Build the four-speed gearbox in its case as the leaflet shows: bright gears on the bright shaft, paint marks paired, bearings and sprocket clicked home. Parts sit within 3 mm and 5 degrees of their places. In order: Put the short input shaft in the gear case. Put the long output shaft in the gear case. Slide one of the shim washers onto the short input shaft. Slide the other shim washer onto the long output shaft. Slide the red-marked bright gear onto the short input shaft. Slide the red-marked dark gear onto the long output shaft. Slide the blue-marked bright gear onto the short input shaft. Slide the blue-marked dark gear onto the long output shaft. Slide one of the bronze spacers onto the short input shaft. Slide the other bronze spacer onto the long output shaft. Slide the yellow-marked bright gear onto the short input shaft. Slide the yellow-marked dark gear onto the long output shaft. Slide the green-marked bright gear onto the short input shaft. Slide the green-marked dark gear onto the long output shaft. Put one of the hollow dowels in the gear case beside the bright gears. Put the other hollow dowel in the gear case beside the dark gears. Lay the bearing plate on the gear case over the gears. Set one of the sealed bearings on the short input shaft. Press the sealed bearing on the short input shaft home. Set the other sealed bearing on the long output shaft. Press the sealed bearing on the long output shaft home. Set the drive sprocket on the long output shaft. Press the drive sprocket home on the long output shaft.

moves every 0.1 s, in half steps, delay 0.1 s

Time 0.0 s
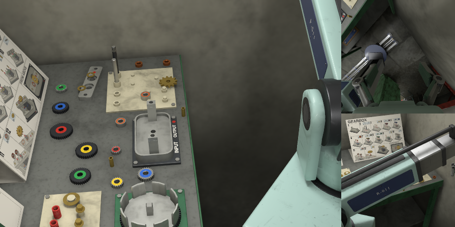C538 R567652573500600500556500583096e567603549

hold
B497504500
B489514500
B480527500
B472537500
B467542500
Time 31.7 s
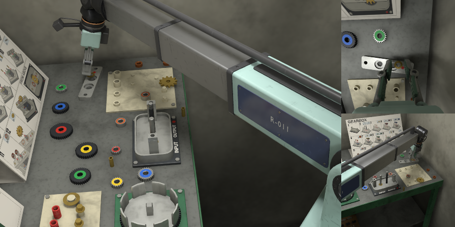C538 R428717586475597498495500600031e456660566

hold
R500510500500494500500
R500518500500490500500
R500524500500490500500
R500520500
hold
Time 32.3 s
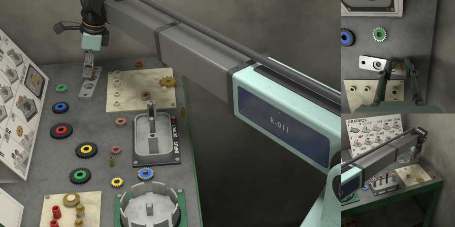C538 R428720586475597497490500600031e456662567

hold
hold
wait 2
R500504500500500500490
hold
hold
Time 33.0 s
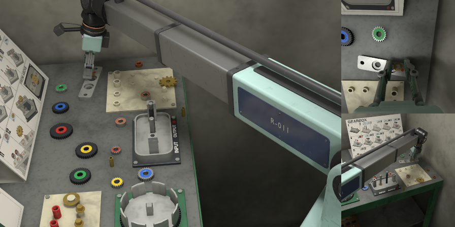C538 R428721586475597498490500599024e456663567

R500504500500500500497
hold
hold
R500500500499500499496
R500496500499502499509
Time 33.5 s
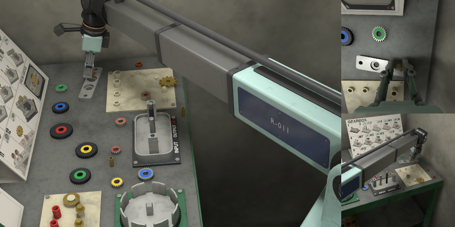C538 R428721586475597498490499599022e456663567

R500494500500508500500
R499498501500514500500
R499498501500518500500
R499498501500520500510
hold
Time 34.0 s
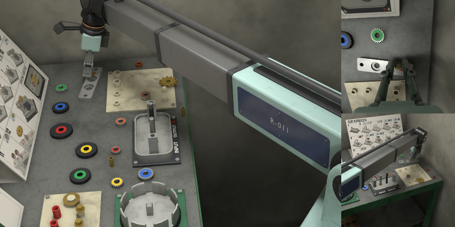C538 R428720586475597500498500600024e456662566

R500498500500508500500
hold
R500502500
R500506500
R500510500
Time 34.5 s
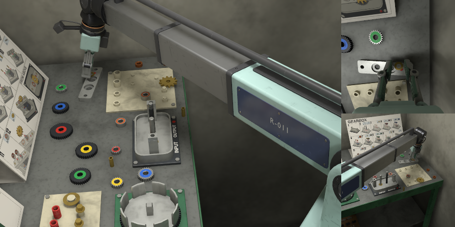C538 R428720586475597501503500600031e456662565

hold
hold
hold
R500504500500500500490
hold
hold
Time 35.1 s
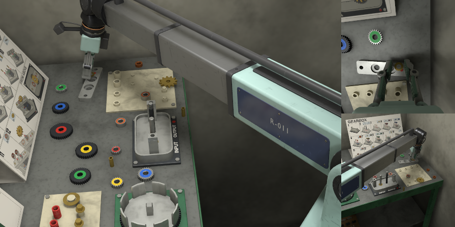C538 R428721586475597501503499600030e456663565

R500504500
hold
hold
R500498500
R500494500
R500492500
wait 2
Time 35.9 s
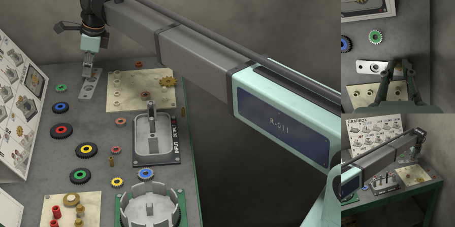C538 R428720586475597501503500600021e456662565

hold
R500500500500500500510
hold
hold
hold
hold
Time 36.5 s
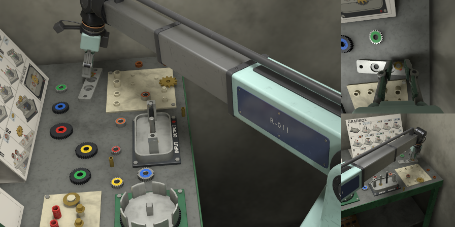C538 R428720586475597501503500600031e456662565

hold
R500494500499514499500
R500488500498530496500
R500486500497542495500
R500490500497548495500
R500496503497548495500
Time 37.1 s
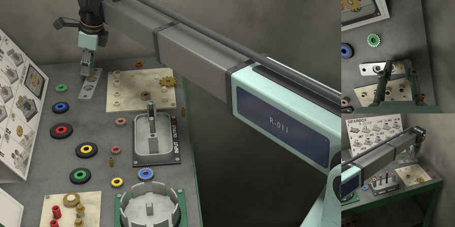C538 R428718586478597504519501598031e455660564

R500498503498548496500
R500498500498544496500
R500496500500544497500
R500496500500540497500
R501498501500540497500
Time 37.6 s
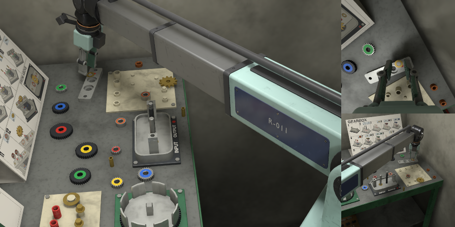C538 R428717586483598509551501586031e453659562

R501498501500538497500
R501498501500538497500
R501498501501536499500
R501498501501536499500
R501498501503536500500
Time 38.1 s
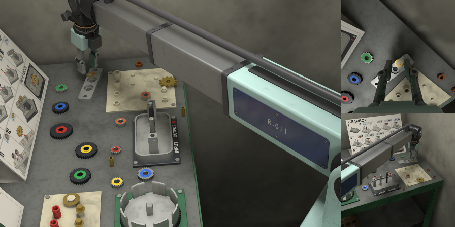C538 R428717587488598513573500568031e451659559

R501498501503536500500
R501498501503536500500
R501498501503536500500
R501498501503536500500
R501498501503536503500
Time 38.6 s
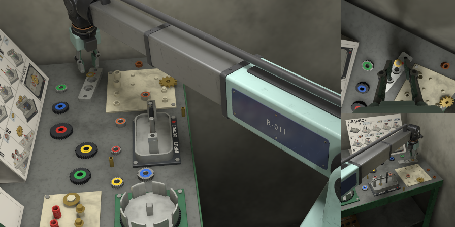C538 R429716587492598518588499547031e449659557

R503498503503534503500
R503500503503534503500
R503500503504536501500
R500500503504536501500
R500504503504534501500
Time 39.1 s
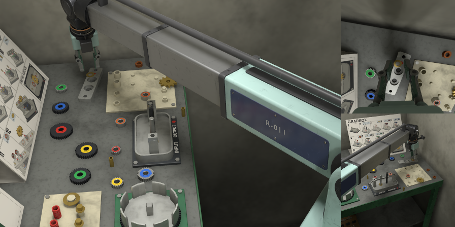C538 R429716587495598522597499525031e447659556

R501508501504530501500
R501508501503520503500
hold
hold
hold
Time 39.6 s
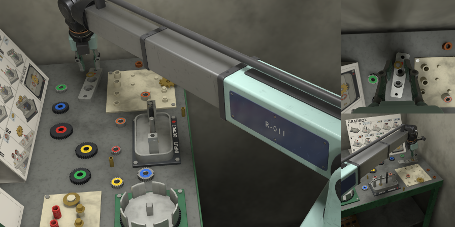C538 R429717588499597525600500506031e446660555

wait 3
R499504499500492500500
R499510499500484500500
R499514499500478500500
R497516500500478500500
R497516500500482500500
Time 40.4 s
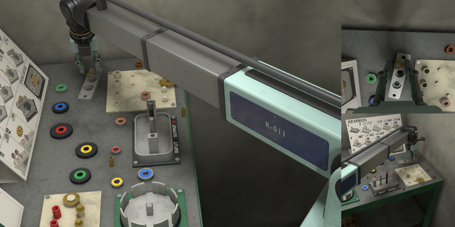C538 R429719588496597524599500514031e447661554

R499514501500488500500
R500510500
hold
hold
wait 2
R500504500500500500490
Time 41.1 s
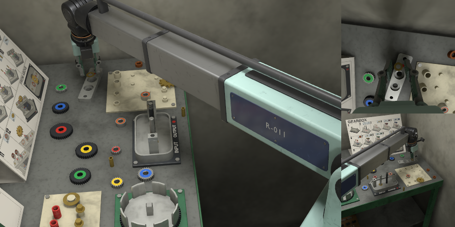C538 R429721588495597524598500521031e447663555

hold
R500504500
hold
hold
hold
R501478499
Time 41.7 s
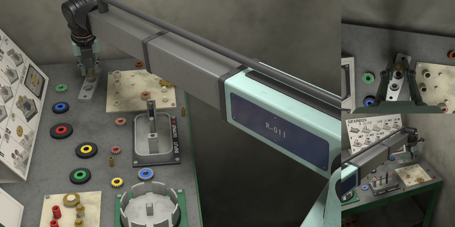C538 R429721588495597524598500521023e447663555

R504452496
R512416484
R523400465500502500500
R538400445500504500500
R551412425500506500500
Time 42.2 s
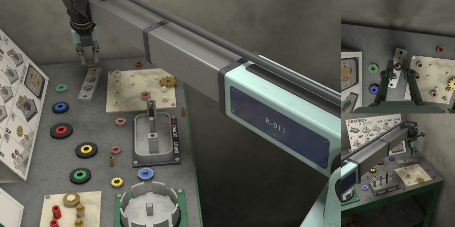C538 R431707584495597524598500521023e449653552

R561428413500506500500
R567444404500506500500
R569456398499506499500
R570466397499508499500
R572472395500508500500
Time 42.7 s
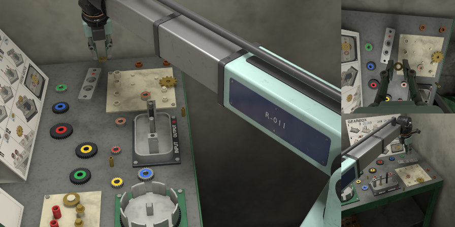C538 R445694565496597524599500517023e461640534

R573478394500508500500
R574484392500508500500
R574488392499508499500
R574494392499508499500
R574498392500508500500
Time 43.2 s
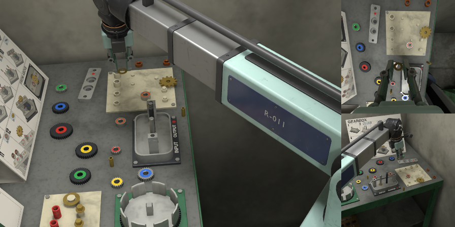C538 R460690542497597525599500511023e476636512

R573506394500506500500
R572512398500506500500
R557522417
R542530438499504499500
R522524466
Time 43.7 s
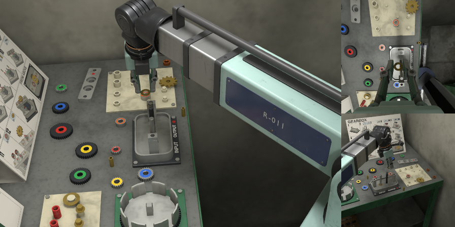C538 R475692521498597525600500506023e491637490

R510514485
hold
hold
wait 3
R500510500
R500518500
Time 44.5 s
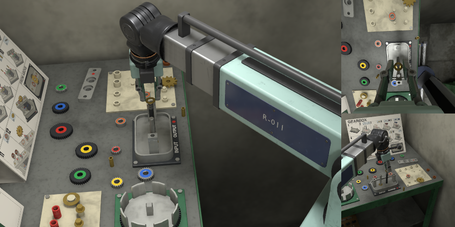C538 R477694519499597524600499506023e494639486

R500526500
R500530500
R500540500
R500554500
R500566500
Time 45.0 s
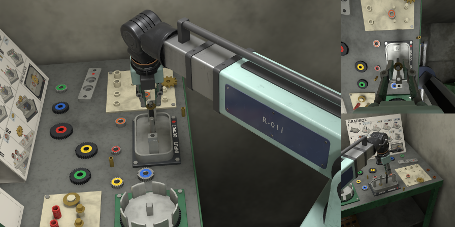C538 R477700519499597524600499505023e494644486

R500572500
R500572500
R500566500
R500552500
R500536500
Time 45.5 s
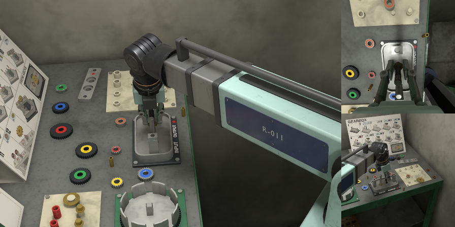C538 R477714519499597524600499506023e494656486

hold
hold
hold
R500502500500500500508
hold
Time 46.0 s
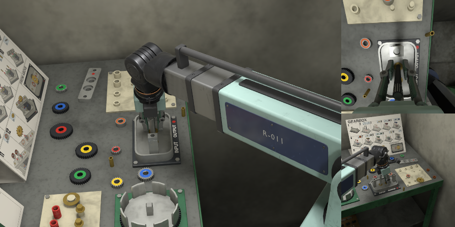C538 R477718519499597524600500506023e494660486

hold
hold
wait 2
R499474499
R499442499
R500402500
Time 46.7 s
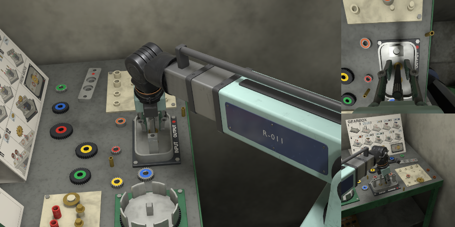C538 R477718519499597524600500506031e494659486

R500382500500500500504
R499382499
R490400494499500499500
R463442478490500499500
R433486461480500498500
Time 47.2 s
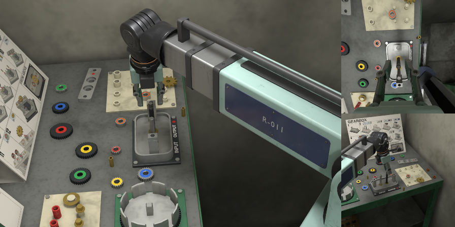C538 R476696518499597524600500505035e494641486

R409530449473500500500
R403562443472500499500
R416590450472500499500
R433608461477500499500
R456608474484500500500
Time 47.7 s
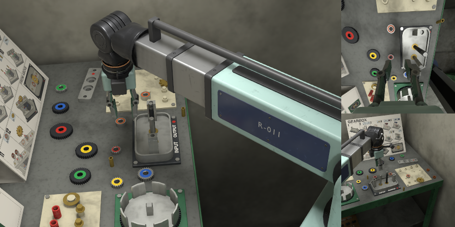C538 R460701508500600508600499505035e478644487

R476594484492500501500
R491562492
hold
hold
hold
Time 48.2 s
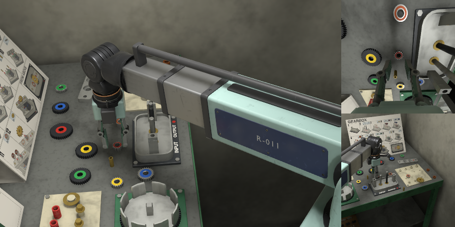C538 R454719505500600500600500505035e472659488

hold
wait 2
R500492503500510500500
R500484506500518500500
R502482510500532500500
R502486515500542500500
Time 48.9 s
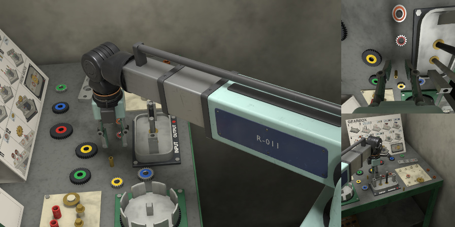C538 R454718505500600500600500501035e472658488

R504490522500558500500
R503494530500570500500
R505496534500580500500
R505500534500582500500
R505502534500582500500
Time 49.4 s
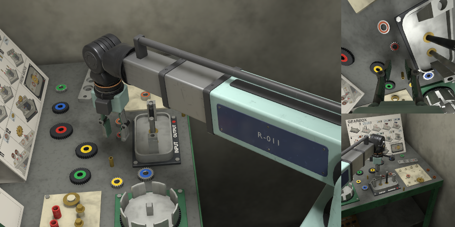C538 R455716510500600500592500460035e473656493

R506504532500580500500
R504508528500570500500
R504510522500558500500
R502514515500546500500
R502516510500536500500
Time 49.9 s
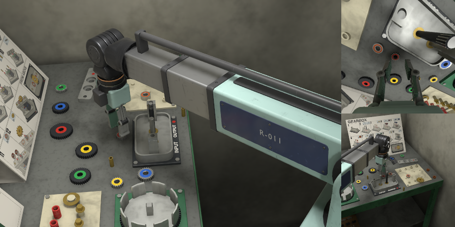C538 R456717516500600500557500418035e473657499

R500512506500522500500
hold
R500502500
hold
hold
hold
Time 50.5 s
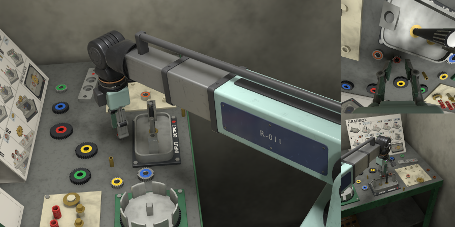C538 R456719518500600500543500410035e473659500

hold
R500510503
R500520506
R500530506
R500530503
R501522501
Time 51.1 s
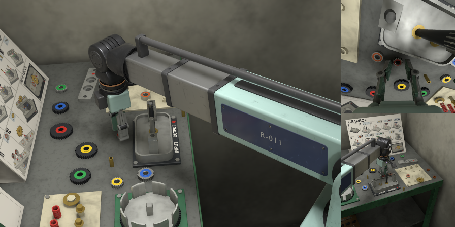C538 R456722518500600500543500410035e473661501

hold
hold
R500500500
R500500500501500501465
hold
hold
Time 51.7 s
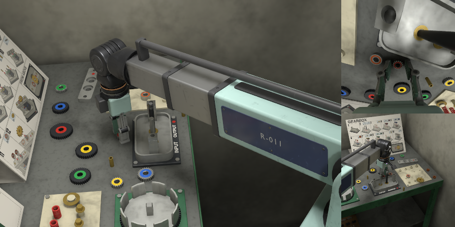C538 R456724519500600500543500410035e473663501

hold
hold
hold
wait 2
R500474500
R501448499500496500500
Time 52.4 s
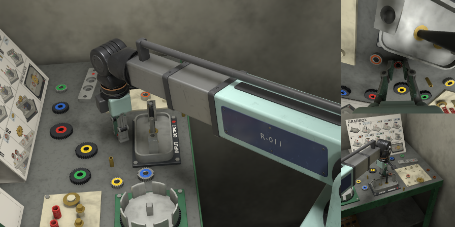C538 R456724519500600500543500410022e473663501

R507414495500486500500
R516396491499472499500
R529392486500450500500
R540402479500432500500
R548422473500420500500
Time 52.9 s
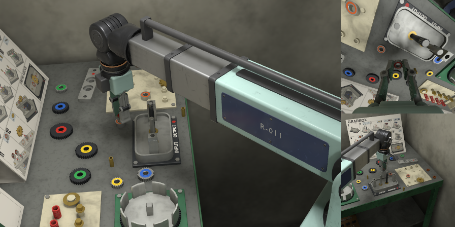C538 R459705517500600500560500420022e476649499

R552442471500416500500
R553460470500416500500
R553474470500416500500
R552486471500418500500
R551498473500422500500
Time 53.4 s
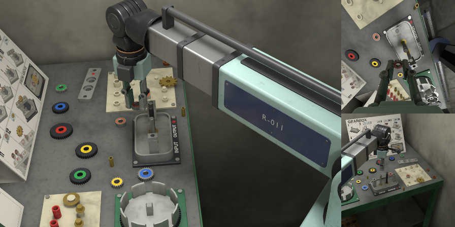C538 R469695511499600500593501463022e486639493

R541512478500438500500
R530522484499456499500
R515520492500476497500
hold
R501504499
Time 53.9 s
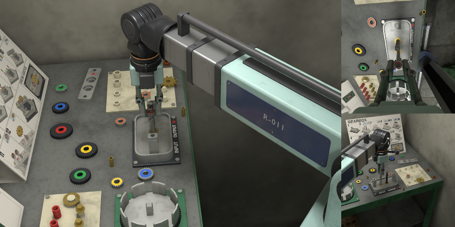C538 R477697507500600500600500505022e494640489

hold
hold
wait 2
R500508500
R500518500
R500528500
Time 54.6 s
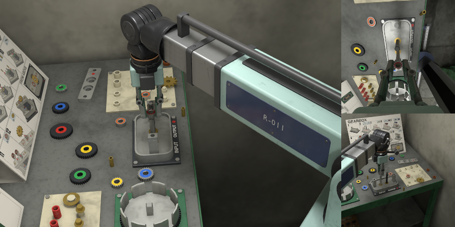C538 R477698507500600500600500505022e494641488

R500534500
R500548500
R500564500
R500574500
R500574500
